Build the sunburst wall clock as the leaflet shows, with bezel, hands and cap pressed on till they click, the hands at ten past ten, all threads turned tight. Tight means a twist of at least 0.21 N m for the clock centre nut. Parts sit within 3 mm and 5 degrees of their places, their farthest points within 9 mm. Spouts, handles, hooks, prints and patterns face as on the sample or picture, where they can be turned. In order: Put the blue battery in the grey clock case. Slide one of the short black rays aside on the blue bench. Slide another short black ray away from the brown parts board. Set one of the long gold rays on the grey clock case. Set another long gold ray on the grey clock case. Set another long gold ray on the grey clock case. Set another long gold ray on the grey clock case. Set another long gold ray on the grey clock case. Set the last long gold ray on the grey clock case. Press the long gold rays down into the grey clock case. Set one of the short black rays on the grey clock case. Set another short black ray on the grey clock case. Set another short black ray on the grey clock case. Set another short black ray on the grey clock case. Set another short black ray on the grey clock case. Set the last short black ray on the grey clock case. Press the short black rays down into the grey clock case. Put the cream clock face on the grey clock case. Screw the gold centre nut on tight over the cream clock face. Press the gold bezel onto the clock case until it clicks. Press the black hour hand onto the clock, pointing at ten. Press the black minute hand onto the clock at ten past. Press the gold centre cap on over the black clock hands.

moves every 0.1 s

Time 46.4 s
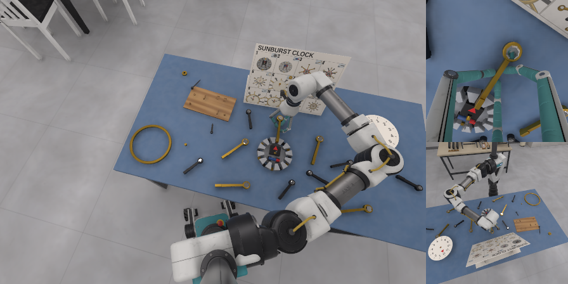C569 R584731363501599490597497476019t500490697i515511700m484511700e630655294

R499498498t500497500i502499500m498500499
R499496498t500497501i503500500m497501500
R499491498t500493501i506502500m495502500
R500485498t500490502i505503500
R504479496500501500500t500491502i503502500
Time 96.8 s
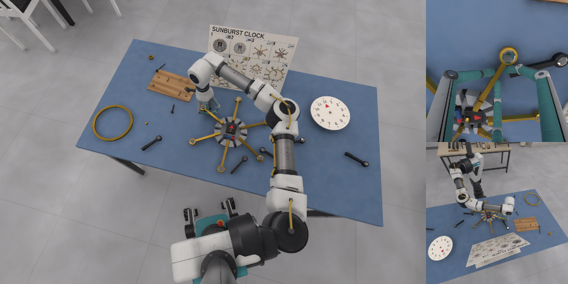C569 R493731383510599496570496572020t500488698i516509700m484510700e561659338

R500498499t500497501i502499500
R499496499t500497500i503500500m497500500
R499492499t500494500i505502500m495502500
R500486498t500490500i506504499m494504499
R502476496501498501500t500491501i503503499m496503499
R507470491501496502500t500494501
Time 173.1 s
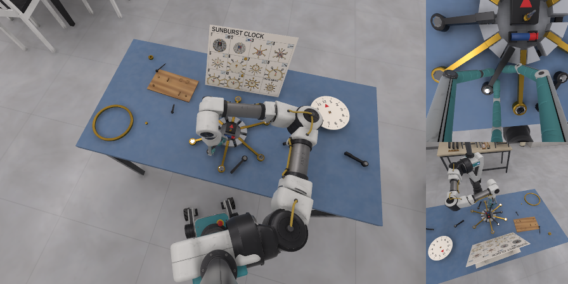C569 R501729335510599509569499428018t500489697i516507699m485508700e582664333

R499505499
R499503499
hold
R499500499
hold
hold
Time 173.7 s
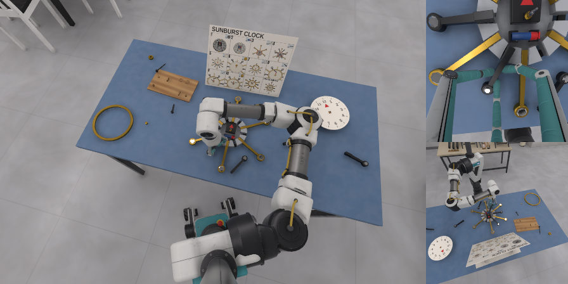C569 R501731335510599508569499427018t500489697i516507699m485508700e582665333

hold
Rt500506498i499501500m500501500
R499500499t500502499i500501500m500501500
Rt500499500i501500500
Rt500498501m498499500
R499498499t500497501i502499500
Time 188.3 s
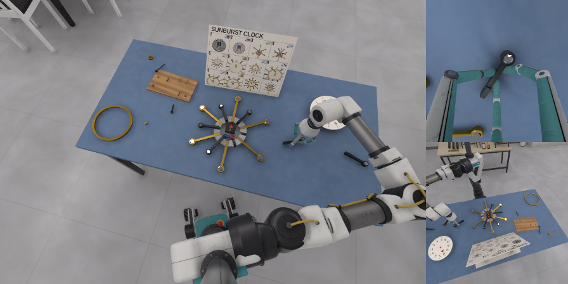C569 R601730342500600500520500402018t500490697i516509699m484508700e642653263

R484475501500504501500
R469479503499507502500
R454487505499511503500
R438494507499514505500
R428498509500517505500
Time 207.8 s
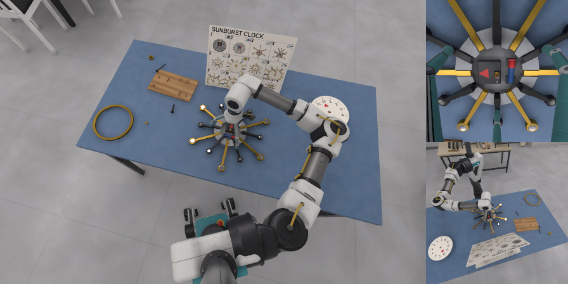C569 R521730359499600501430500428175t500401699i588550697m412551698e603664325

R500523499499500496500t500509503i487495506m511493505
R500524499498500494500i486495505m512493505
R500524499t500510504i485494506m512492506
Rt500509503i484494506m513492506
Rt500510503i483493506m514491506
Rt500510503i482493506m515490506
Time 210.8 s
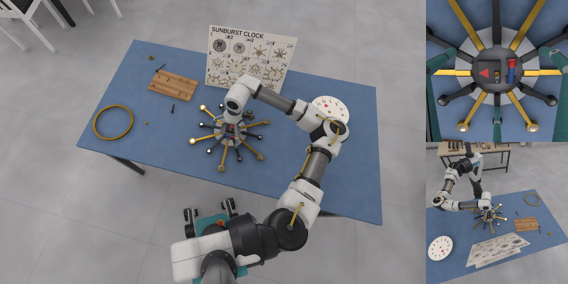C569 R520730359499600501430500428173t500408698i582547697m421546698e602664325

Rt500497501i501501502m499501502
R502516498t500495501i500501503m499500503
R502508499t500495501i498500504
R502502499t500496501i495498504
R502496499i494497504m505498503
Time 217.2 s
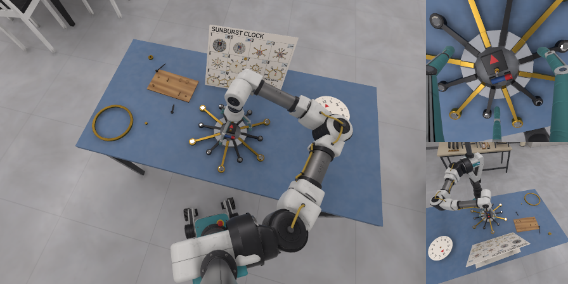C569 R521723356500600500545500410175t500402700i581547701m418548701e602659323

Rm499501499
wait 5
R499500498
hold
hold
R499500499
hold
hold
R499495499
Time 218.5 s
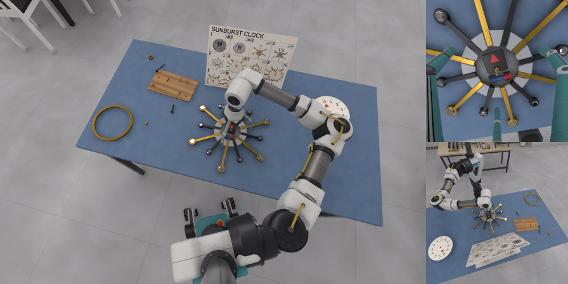C569 R521722356500600500551500414175t500404699i583548699m417548699e602659323

R500491499
R505490500
R512493501
R527496504
R541498507
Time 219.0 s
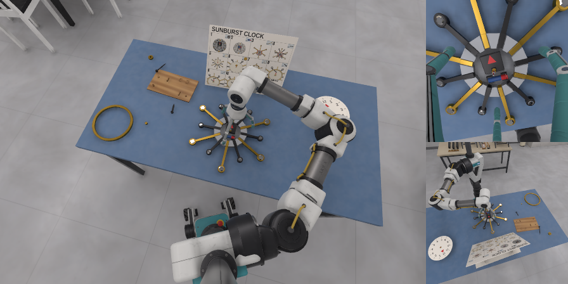C569 R524719357500600500551500414175t500404699i583548699m417548699e605658321

R558498510
R569499512
R576499513
R578499514500501499500
R578499514
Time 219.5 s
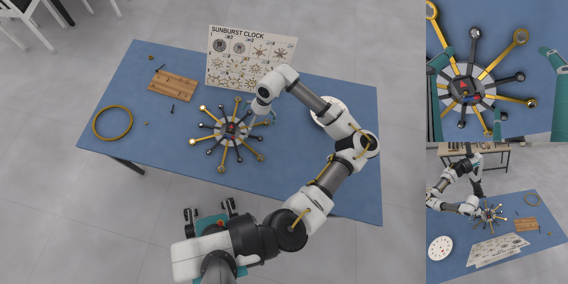C569 R552719362499600500551500414175t500404699i583548699m417549699e621658307

R578498514
R578498514e525494465
R579498513
R579499514
R579499513500501500500
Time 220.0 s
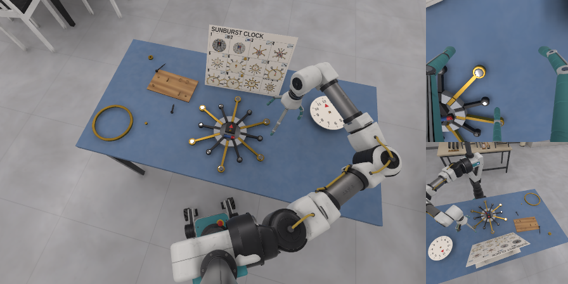C569 R581719368500600500550500413175t500404699i583548699m417549699e630656293

R578499514
R578498514501501499500
R578498514501501499500
R578498514
R578499513
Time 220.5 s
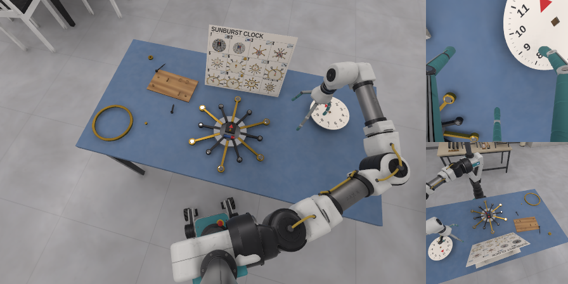C569 R617719375499600500549500413175t500404699i583548699m417549699e633656287

R577499513
R571498512
R562498510501501499500
R545498508
R531498505
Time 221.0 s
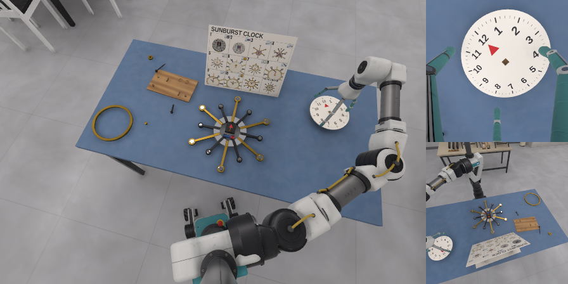C569 R646719380499600500548500412175t500404699i583548699m417549699e630656292

R515498502
R506498500
hold
hold
hold
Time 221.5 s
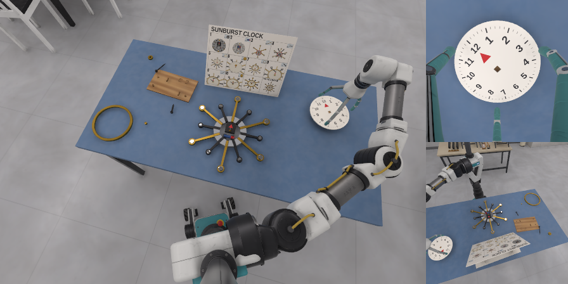C569 R650719381500600500548500412175t500404699i583548699m417549699e629655293

hold
R499498498
R499497498
hold
R498497498
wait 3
R499498499t500499500
Rt500495498i504503498m496502498
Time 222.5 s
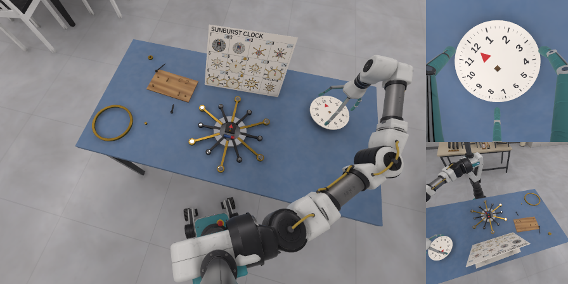C569 R650719381500600500548500412175t500404699i583548699m417549699e630655293

Rt500486493i512507493m488507493
Rt500478487i519511487m480511487
Rt500478486i520511485m480511485
Ri513508489
Rt500494496
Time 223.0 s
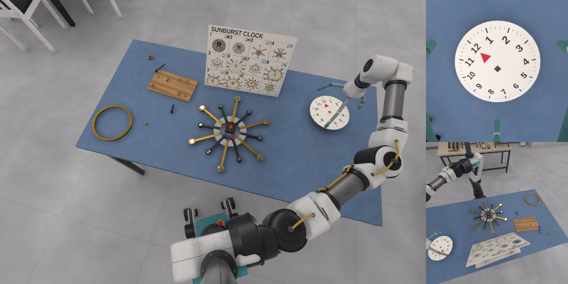C569 R650719381500600500548500412175t500379685i604560685m396560685e629655293

hold
hold
R499498498500504500500t500502501i499499501m502499501
R499498498500510500500t500504502i495497503m505497503
R499498498500520500500t500502501i499499501m501499501
R499499499500530500500t500504502i494497503m506497503
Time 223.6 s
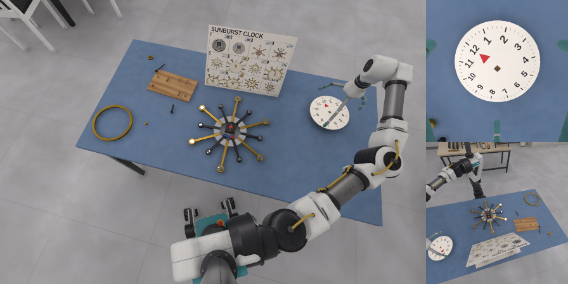C569 R650719381500600500543500410175t500378684i604560684m396560684e629655293

R499499499500541500500t500499500i502501499m499501499e497498505
R499498499500549500500t500499499
R499498498500553499500
R499497498500554499500m498501499
R499499498500555500500
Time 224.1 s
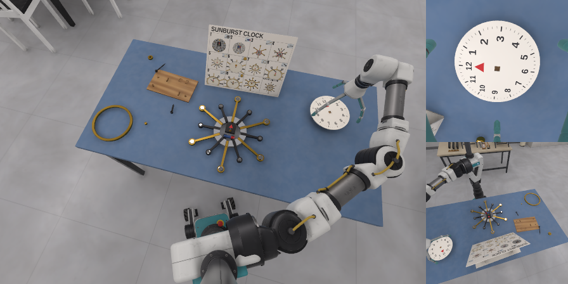C569 R650718381500600500482500402175t500378684i605561684m395561683e630654293

R499498498500555500500
R499499498500555500500
R499498498500555500500
R498498499500555500500
R499498499500555500500
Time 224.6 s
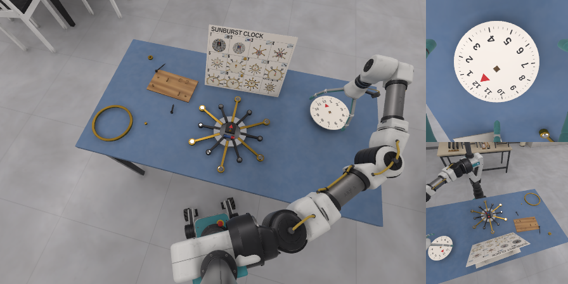C569 R650718381500600500417500444175t500378684i606561684m394561683e629655293

R499498499500555500500
R499498498500555500500
R498498498500555500500
R498498499500554500500
R499499499500554499500
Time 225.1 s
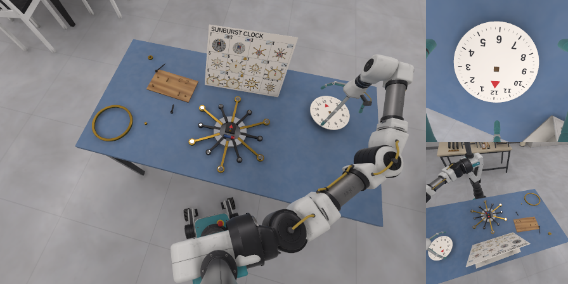C569 R650718381500600500404500527175t500378684i606561684m394561683e629655294

R499499499500554499500
R499498498501550500500
R499498498501544500500
R499498498501533500500
R499499498500523500500e497498505
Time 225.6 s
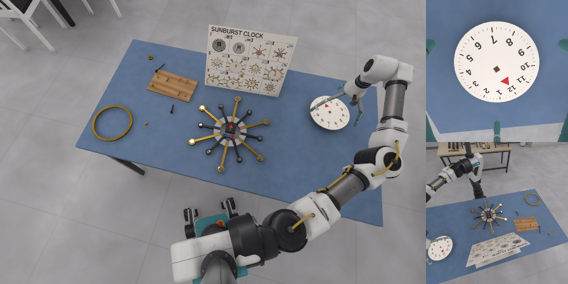C569 R650718381500600500439500579175t500378684i606561684m394561683e629655293

R499499499500512500500
hold
hold
hold
R499507498500500500500t500503501i498499500m502498501
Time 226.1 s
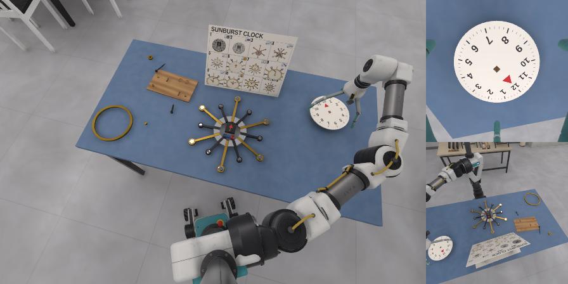C569 R650719382500600500451500587175t500378684i606561683m394561683e629655294

R499517498i498499501m503498502
R499526497t500511505i487493507m514492507
R500528498t500502501i498499501m502499501
R499524498t500499499
R499518498
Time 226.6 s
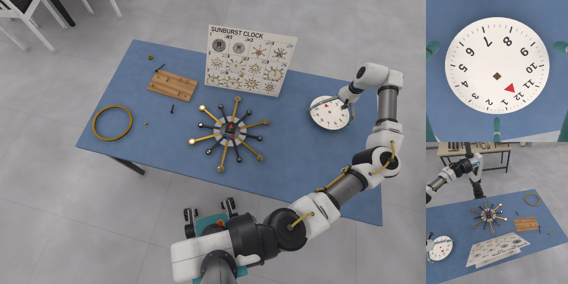C569 R650729381500600500452500587175t500383686i601558686m399558686e629658293

R499510498t500498499
hold
hold
hold
Rt500503502i498498503m503498503
Rt500509506i493496507m508496507
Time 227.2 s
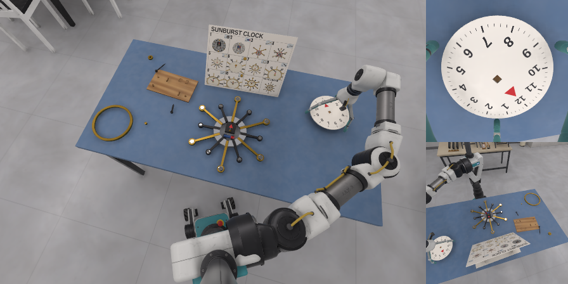C569 R650731381500600500452500587175t500383686i602559685m398558686e630659293

Rt500511508i489494509m511494509
Rt500503501i496498502m504498502
Rt500507503i490494504m509494504
Rt500499500i497498503m499500500
Rt500505503i494496504m506496504
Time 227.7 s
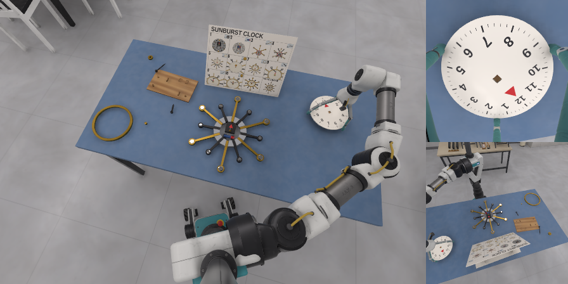C569 R650731381500600500452500587175t500393692i592553692m408553692e630659293

Rt500510504i487492506m514492506
Rt500516505i481489506m522488508
hold
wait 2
R499493499m519488507
R498485499
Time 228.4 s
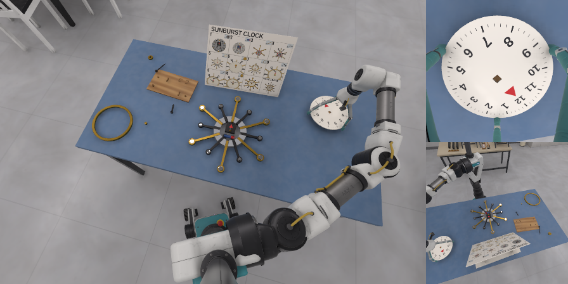C569 R650731381500600500452500587175t500394692i590552693m409553693e630658293

R495474498500496500500
R490466497500489500500
R481469495500478500500
R473478494500467500500
R465488492500457500500
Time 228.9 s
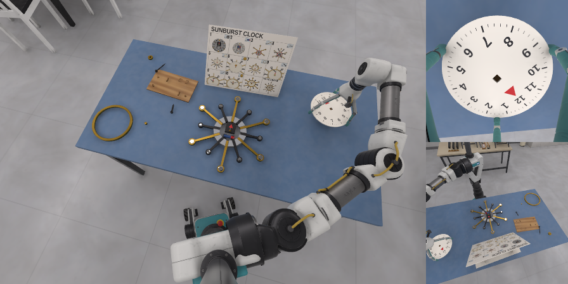C569 R647722381500600500439500579175t500394692i590552693m409553693e631656291

R459494491500450500500
R456497490500446501500
R455498490500445501500
R455498490500445501500
R455498490500445500500
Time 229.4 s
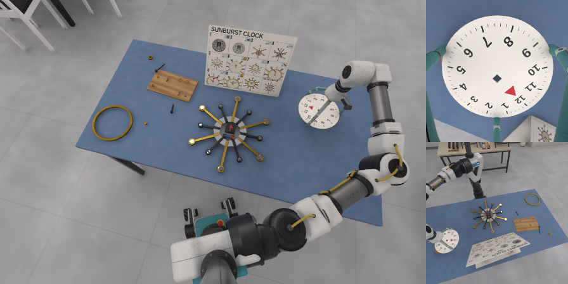C569 R628720377500600500401500511175t500394692i591552693m409552693e633656287

R455498490500444500500
R456498491499444500500
R456498491499444500500e498500504
R455498491499444500500e498497504
R455498490500445501500i481490507m520490507e498499504
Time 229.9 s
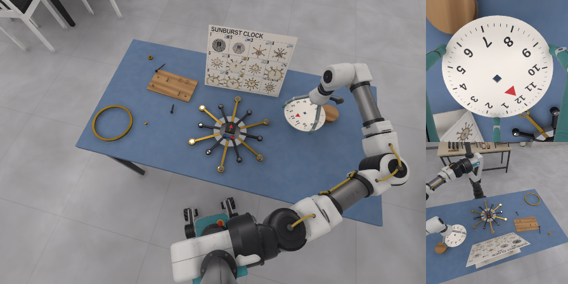C569 R610720374501600500424501435175t500394692i591552693m409552693e633656287

R455497490500445501500e497500506
R456498490500445501500
R456498490500444500500
R456498490500444501500
R455498491500444501500
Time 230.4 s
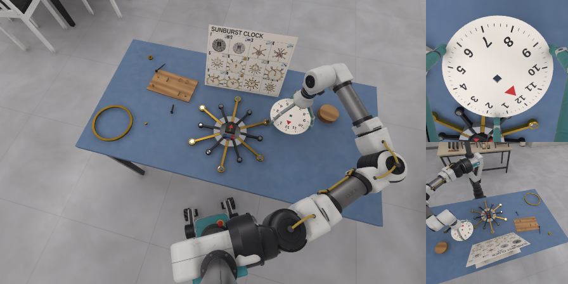C569 R594720370500600500485500401175t500395693i591553693m409552693e632656290

R456498491499445501500
R456498491500445500500
R456498490500445500500
R456498490500445500500
R455498490500444500500e488500518
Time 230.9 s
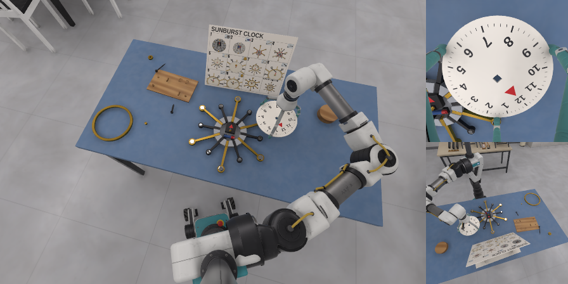C569 R576720367500600500561500421175t500395693i591553693m409552693e628657296

R455498491500444501500
R455498491500444501500
R456498491500445501500
R456499490500445500500
R456499491500445500500
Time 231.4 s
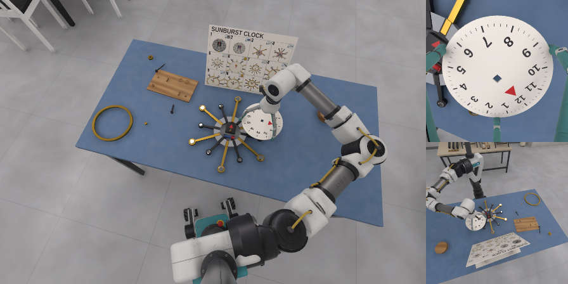C569 R558720363500600500599500489175t500395693i591553693m409552693e622658304

R456498490500444500500i481490507m520491507
R456498491500444501500e480500521
R456498490500444501500
R456498490500445501500
R456498490500445500500
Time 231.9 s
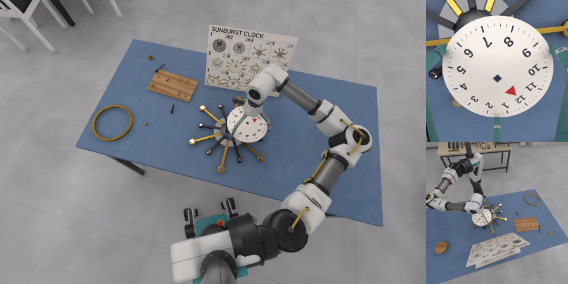C569 R538720359500600499571501570175t500395693i591553693m409553693e613658314

R456499491500445500500
R459500492500449500500
R464501492500455500500
R473505493500466500500
R481508495500476500500
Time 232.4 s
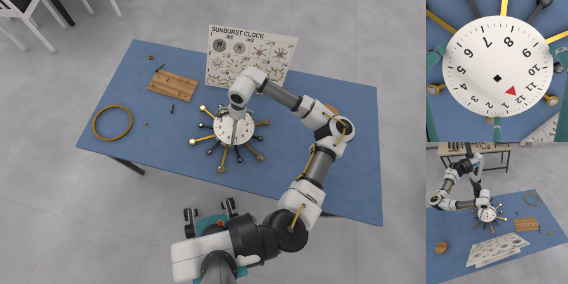C569 R523721356500600500509500600175t500395693i591553693m409553693e603660322

R490507497
hold
R499499499501499501500
hold
hold
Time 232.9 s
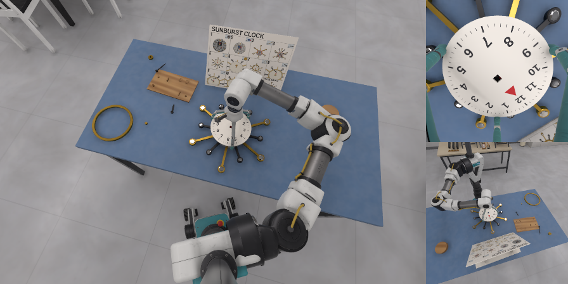C569 R521723356500600500498500600175t500395693i591553693m409553693e602661323

R499499498500500500500i481491507
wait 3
R500499499
hold
hold
R500504498500500499500
R500510498500500498500e499501500
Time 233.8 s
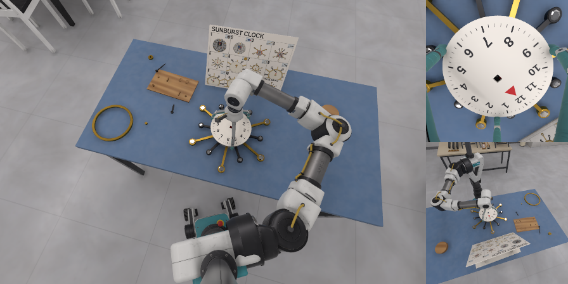C569 R521723356500600500498500600175t500395693i591553693m409553693e602661323

R499516498
R499518498
R499517498
R500515499
R500510499
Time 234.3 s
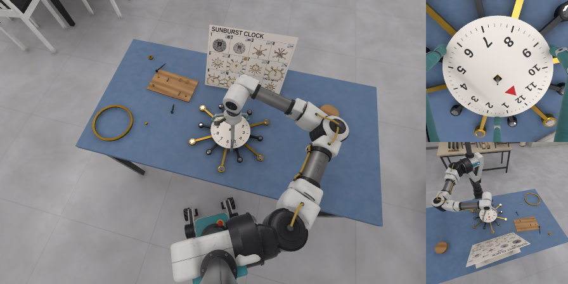C569 R521731356502600500498500600175t500395693i591553693m409553693e602663323

R500507499
R499504498
Rt500512504i480491507m521491507
R499500499
R499499499
hold
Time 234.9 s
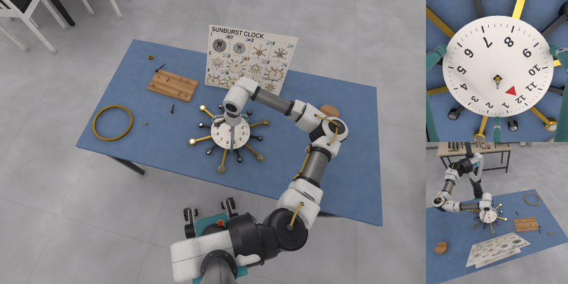C569 R521733356501600500498500600175t500395693i591554693m409553693e602664323

hold
hold
hold
R500498500
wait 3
R499499499t500509504i485493506m515494506
R499500499t500503501i495498502m505498502
R499499499t500500499i501500500m499500500
R499498499t500499499i501501499m499501499
R499494499t500498499i501501499m499501499
R499490499t500498498i501501498m499501498
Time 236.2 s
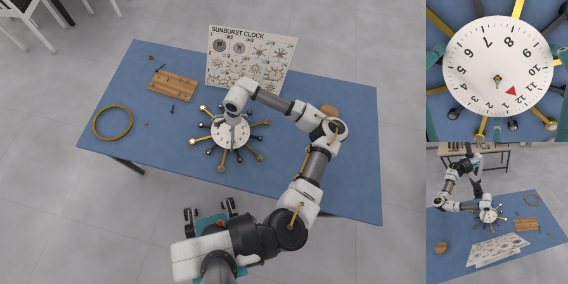C569 R521734356501600500498500600175t500393691i593555692m407554692e602664323

R499484499t500494496i505503495m495503495
R499480499t500494497i506503495m494503495
R500477499t500494498i506502496m494503496
R500478499t500497499m496501498
R499484499t500498499
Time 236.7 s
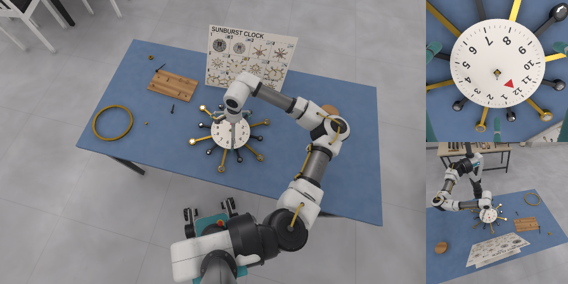C569 R521726356501600500498500600175t500385687i599557687m401558687e602661323

R499491498500500499500i501501499
Rt500499499
hold
hold
hold
B502501501
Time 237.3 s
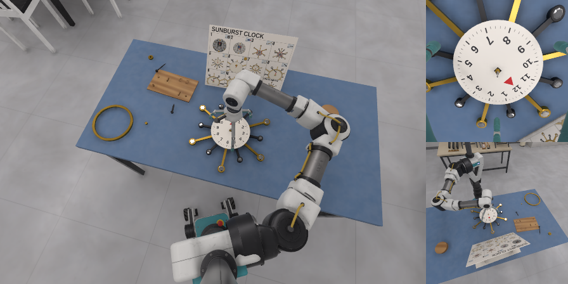C569 R521724356502600500498500600175t500384686i600558686m400558686e601661324

B507504506
B515510512
B524516519
B532521526
B539525532
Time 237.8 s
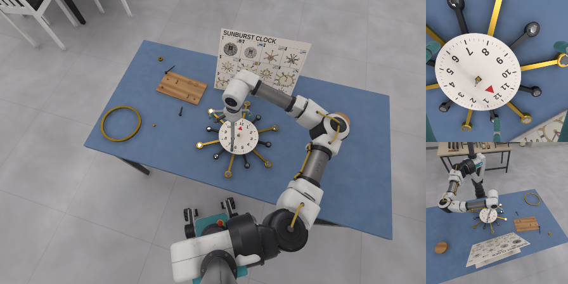C569 R519724356502600500498500600175t500384686i600558686m400558686e598661324

R498499499 B545530537
B551533541
B555536545
B558538548
B560540550
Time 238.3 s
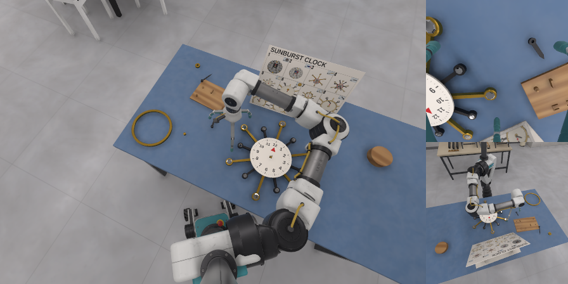C569 R519724356502600500498500600175t500384686i600558686m400558686e599660324

B562541551
B562542551
B560541550
B557539548
B554536545
